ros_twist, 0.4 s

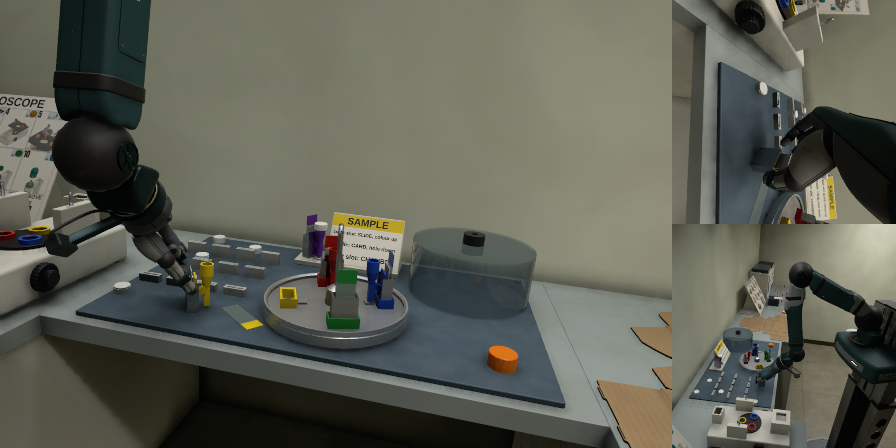R 457 -145 55, 15 -50 -85, 96 28 0, 29, tips 15 17 124, 15 77 126, 6 44 74. Base. Camera -186 -270 313, 96 -12 -26, -10 -99 7

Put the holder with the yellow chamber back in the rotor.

twist: {linear: {x: 0.003, y: -0.014, z: -0.020}, angular: {x: 0.00, y: 0.01, z: -0.03}}
gripper: {position: 0.029}
thumb: {thumb_x: 0.000, thumb_y: 0.000, thumb_z: 0.000}
index: {index_x: 0.000, index_y: 0.000, index_z: 0.000}
middle: {middle_x: 0.000, middle_y: 0.000, middle_z: 0.000}
cmd_vel: {linear: {x: 0.000, y: 0.000}, angular: {z: 0.000}}
